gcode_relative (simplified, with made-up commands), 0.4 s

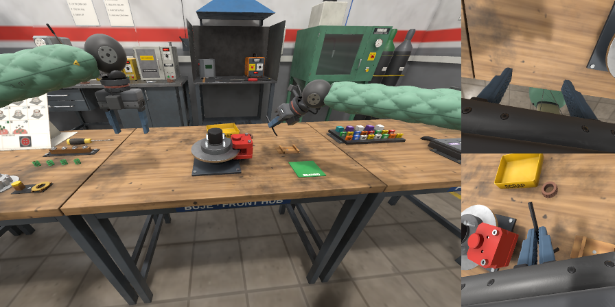R 800 -253 141, 55 44 -71, 47 -87 -18, 5. L 683 258 192, 0 0 -100, -6 -100 0, 80. Base. Head -6 31. Camera 150 -10 410, 85 -9 -53, -10 -99 0

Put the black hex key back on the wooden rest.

T1 G91 G1 X-12.4 Y-57.7 Z-50.6 A-33.1 B-2.9 C28.9 S0.0
M100 (base) 0.0 0.1 0.0
